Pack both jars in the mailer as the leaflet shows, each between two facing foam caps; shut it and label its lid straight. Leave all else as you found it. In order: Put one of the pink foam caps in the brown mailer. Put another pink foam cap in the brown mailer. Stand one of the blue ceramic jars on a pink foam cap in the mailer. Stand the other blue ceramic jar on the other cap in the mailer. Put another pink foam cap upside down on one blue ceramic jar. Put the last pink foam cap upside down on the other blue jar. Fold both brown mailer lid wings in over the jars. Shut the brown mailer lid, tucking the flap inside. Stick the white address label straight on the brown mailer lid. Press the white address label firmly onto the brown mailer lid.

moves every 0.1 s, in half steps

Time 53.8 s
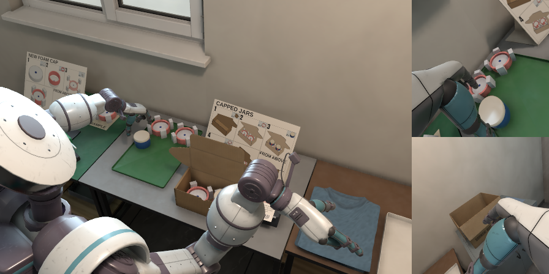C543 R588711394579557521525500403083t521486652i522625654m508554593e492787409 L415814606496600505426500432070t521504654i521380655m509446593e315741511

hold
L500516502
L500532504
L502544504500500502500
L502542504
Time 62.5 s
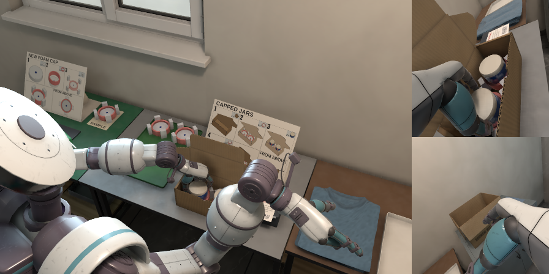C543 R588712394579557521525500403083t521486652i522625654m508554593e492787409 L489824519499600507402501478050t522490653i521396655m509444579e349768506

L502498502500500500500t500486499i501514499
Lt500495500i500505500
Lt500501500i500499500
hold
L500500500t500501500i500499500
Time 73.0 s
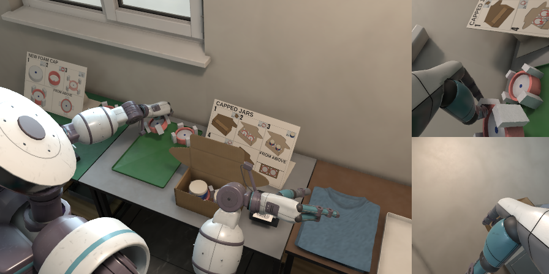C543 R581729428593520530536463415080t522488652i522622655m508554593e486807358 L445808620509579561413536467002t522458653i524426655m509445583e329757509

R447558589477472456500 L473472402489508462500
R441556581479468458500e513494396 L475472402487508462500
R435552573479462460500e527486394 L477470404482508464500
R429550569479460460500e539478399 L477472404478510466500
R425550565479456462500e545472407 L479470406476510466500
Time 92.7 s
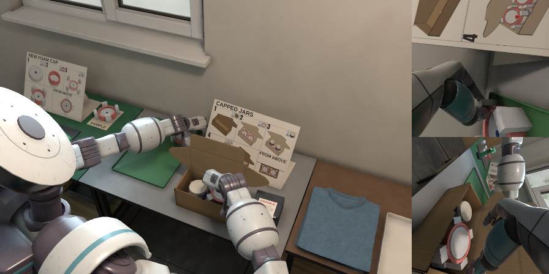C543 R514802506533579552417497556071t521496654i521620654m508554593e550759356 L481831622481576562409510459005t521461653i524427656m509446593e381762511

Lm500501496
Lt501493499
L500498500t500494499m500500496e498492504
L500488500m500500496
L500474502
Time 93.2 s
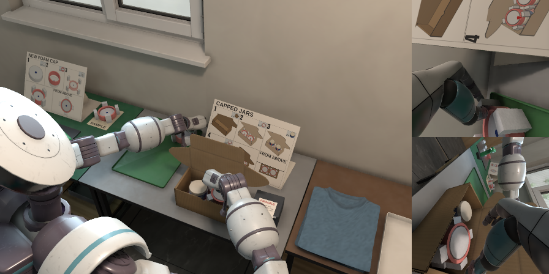C543 R514802506533579552417497556071t521496654i521620654m508554593e550758356 L481830622481576562409510459003t521460654i524427655m509446586e381761511

L500470500m500500497
L500472500
L500482500
hold
hold
hold
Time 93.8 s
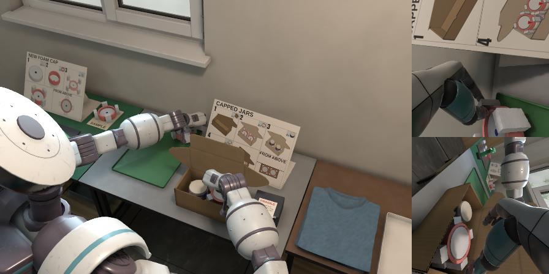C543 R514803506533579552417497556071t521496654i521620654m508554593e550758356 L481825622481577562409510459003t521460654i524427655m509446584e379760513

hold
R498494498 L500484500t501495498m500499499
R498488496t500497499i500503500 L500468500
R496480494t500494499i500506499 L498444498498498496500
R494476492500500502500t501493499i501506499 L496434492494498490500
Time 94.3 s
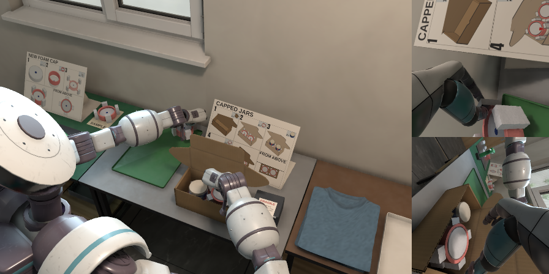C543 R513800505533579552417497556078t521492653i521625654m508554593e550758356 L481817622482577561410512459003t522460653i524427655m509445583e377759514

R488474492502500510500i501504499 L488426476488496476500
R484472494502502516500t500498500 L483426460482494464500
R478474496504502522500 L475428446477494456500e402506497
R472470500506502526500 L473426442473494452500
R472468500508502528500 L471426438469494452500
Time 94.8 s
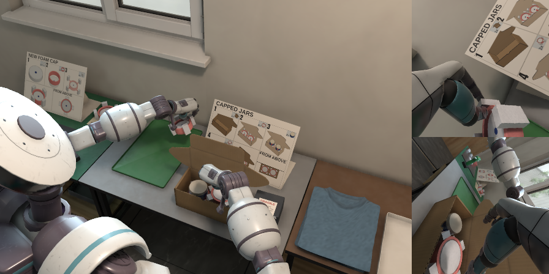C543 R507793504520581555420481557082t521488652i522627653m508554593e551757353 L477799610508589546420533450003t522459653i524428655m509445583e356759514

R472464502508502528500 L471430436467494454500
R472466502508502530500 L469430434465494456500
R470464502510502530500 L467432430463494457500
R470462500510500528500 L465432428461494457500
R470458500510500528500 L465432426459494459500
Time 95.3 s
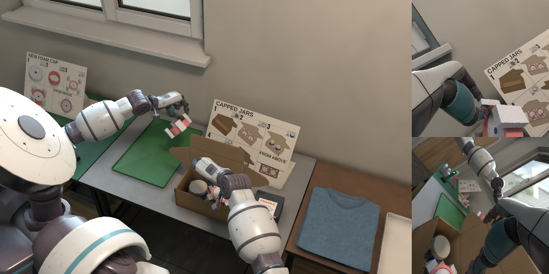C543 R499783504500580560428458556082t521488652i522628653m508554593e549760350 L470781591540590519438542434003t522459653i524428655m509445583e335760509

R472458502510500530500 L465436426457494461500e424490477
R472458502510502530500 L465438422454494463500
R472456502510502528500 L465444418454494465500
R470458500510502528500 L467450414454494465500
R472460498508504530500 L471460410454494465500
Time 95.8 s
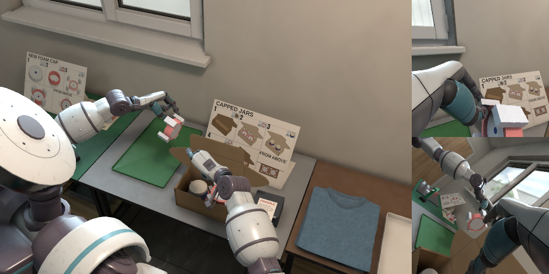C543 R491772505481573566443437553082t521488652i522628653m508554593e547763348 L463765569566575491454530417003t522459653i524428655m509445583e317759501

R472460498508504530500 L475470406456494463500
R472462500506504528500 L483486400461494459500
R474466500506506526500 L491504398465494454500
R476472500504506524500 L503522400471496450500
R478476500504504520500 L509536404475498450500
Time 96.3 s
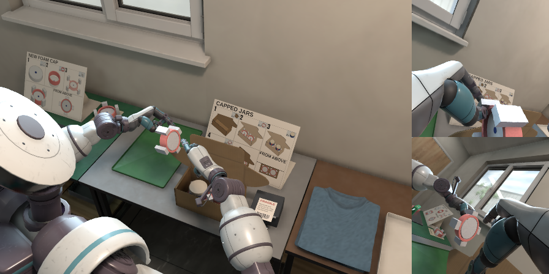C543 R484762504468564570462424552082t521488652i522628653m508554593e543768347 L461763544589540477467519407002t522459653i524428655m509445583e307772482

R480478500504502516500 L513540416479498454500
R484482500504502514500 L515540430481498460500t502496499
R488488500504502510500 L515532448482498470500
R490490500502502506500 L510524466486498480500
R494496500500500504500 L506512482
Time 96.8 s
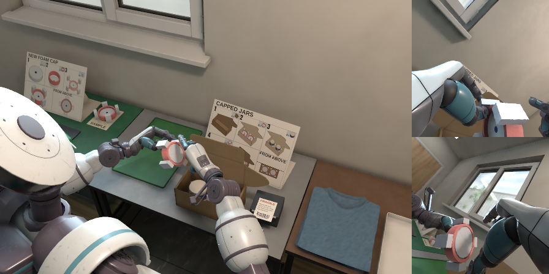C543 R480758504464559572470420551082t521488652i522628653m508554593e541771347 L465769529596512475474513404002t522459653i525428655m509445583e308786463

L502506494
hold
hold
hold
hold
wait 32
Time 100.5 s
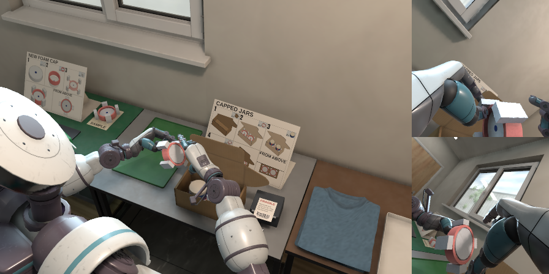C543 R480758504463559572470419551082t521488652i522628653m508554593e541771347 L465769529596512475473513404002t522459653i525428655m509445583e308786462

R490506510502502500500
R478512520
R468518528502502500500
R466520530
R468522526e480522528
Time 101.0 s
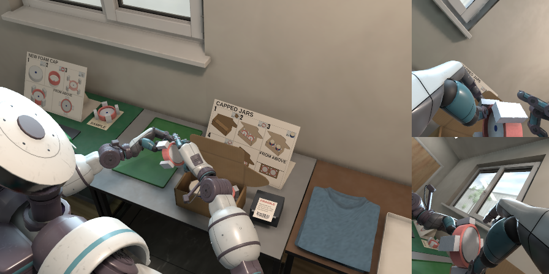C543 R474762510464558573470419550082t521488652i522628653m508554593e537775352 L465769529596512475473513404002t522459653i525428655m509445583e308786462

R470520520e480520522
R474518514e480520516
R478514510e480518512
R488510506e488512506
R496502504e494506504
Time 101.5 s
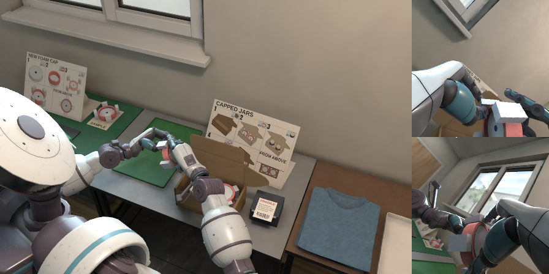C543 R468765513464558573470419550082t521488652i522628653m508554593e533779356 L465769529596512475473513404002t522459653i525428655m509445583e308786462

Re500502500
hold
hold
Rt500503501i500493502
Rt500507501i500490502
Rt500510501i500488501
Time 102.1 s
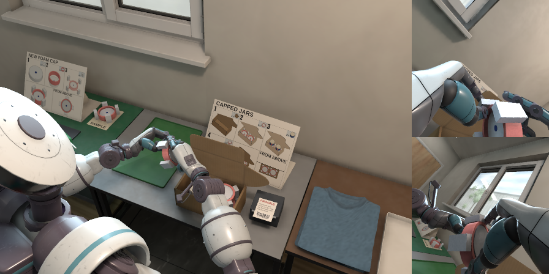C543 R468766513464558573471419550072t522494654i522619655m508554593e533779356 L465769529596512475473513404002t522459653i525428655m509445583e308787462

Rt500510500i500489500
Rt500509499i500490499
Rt500498500i500496500
Rt500501501i500499501m500500498
Ri500500501m500500496 Lt499496499i500505498
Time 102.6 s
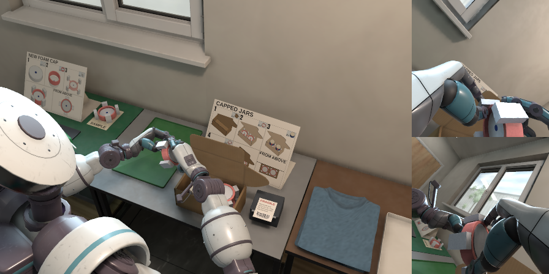C543 R468766513464558573471419550064t522499654i522611655m508554592e533779356 L465769529596512475473513404002t523459653i525428655m509445583e308787462

Rt500505500i500497500
Rm500500496
Rm500500496
Rt500504500i500497500
Rm500500497
Ri500496500
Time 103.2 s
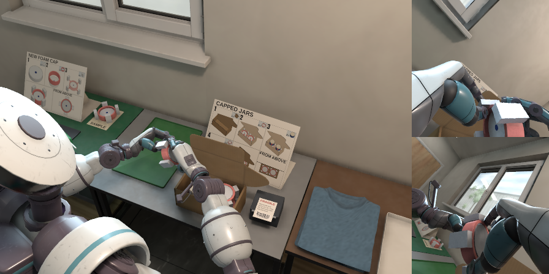C543 R468766513464558573470419550060t521501653i522609655m508554585e533779356 L465769529596512475473513404002t522459653i524429655m509445583e308787462

Rt501504500
hold
Lt500498500i500502500
Rt500505500i500495500 Lt501500500i500499500
Lt500501500
